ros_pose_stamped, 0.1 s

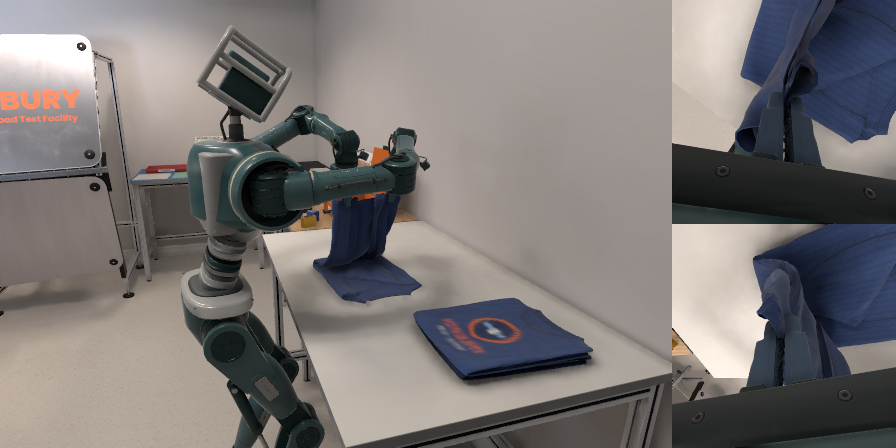R 533 35 263, 1 32 -95, -27 -91 -31, 4. L 372 44 262, 15 31 -94, 19 -94 -28, 4. Base. Camera -223 -1142 581, 41 87 -28, 90 -43 -1
right_pose: {position: {x: 0.5335, y: 0.0350, z: 0.2631}, orientation: {x: -0.978, y: 0.133, z: 0.019, w: 0.161}}
right_gripper: {position: 0.0043}
left_pose: {position: {x: 0.3723, y: 0.0436, z: 0.2624}, orientation: {x: -0.981, y: -0.084, z: -0.089, w: 0.149}}
left_gripper: {position: 0.0037}
base: {forward: 0.0000, left: 0.0000, turn_left: 0.000}

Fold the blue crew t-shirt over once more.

right_pose: {position: {x: 0.5354, y: 0.0533, z: 0.2631}, orientation: {x: -0.978, y: 0.134, z: 0.018, w: 0.162}}
right_gripper: {position: 0.0000}
left_pose: {position: {x: 0.3734, y: 0.0614, z: 0.2624}, orientation: {x: -0.981, y: -0.089, z: -0.089, w: 0.149}}
left_gripper: {position: 0.0000}
base: {forward: -0.0009, left: -0.0144, turn_left: -0.003}
